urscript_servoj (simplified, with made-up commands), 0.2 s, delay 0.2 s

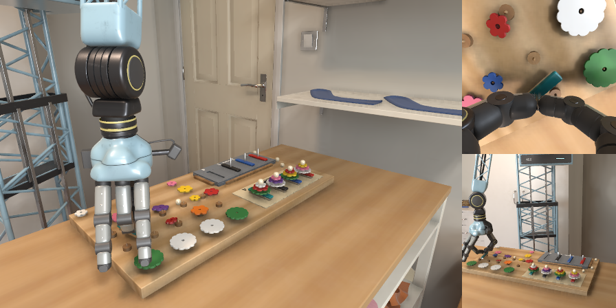R joints 22 74 -13 99 58 14 -23, 561 -329 61, 0 0 -100, 49 -87 0, 0, tips 0 -14 157, 30 110 168, 0 9 159, -30 110 168. Torso joints 881. Camera 895 -757 373, -28 90 -32, 95 30 -1
servoj([0.3922, 1.2908, -0.2234, 1.7250, 1.0132, 0.2500, -0.4009])
rq_move(255)
set_thumb([0.000, -0.014, 0.157])
set_index([0.030, 0.110, 0.168])
set_middle([0.000, 0.009, 0.159])
set_ring([-0.030, 0.110, 0.168])
set_torso([0.881])

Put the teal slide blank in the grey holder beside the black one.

servoj([0.3295, 1.2384, -0.2067, 1.7981, 1.0429, 0.2368, -0.3268])
rq_move(254)
set_thumb([0.000, -0.011, 0.156])
set_index([0.030, 0.097, 0.175])
set_middle([0.000, 0.004, 0.157])
set_ring([-0.030, 0.097, 0.175])
